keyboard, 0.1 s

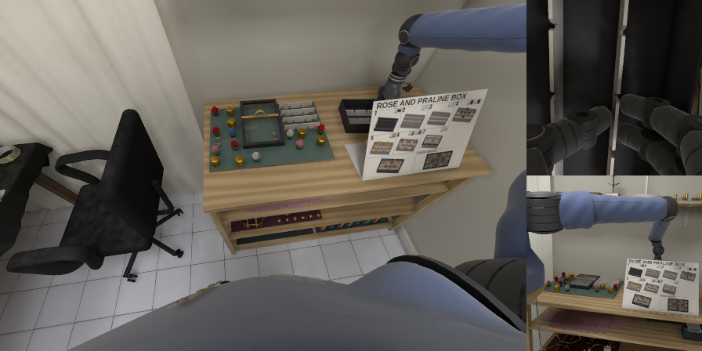R 530 679 763, 1 100 -9, 1 -9 -100, 5, tips 0 -14 176, 15 14 177, -15 14 177. Base. Head -6 57. Camera 719, 0 84 55, 100 1 0

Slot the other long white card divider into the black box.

> r11 z9 index 0 -1 1
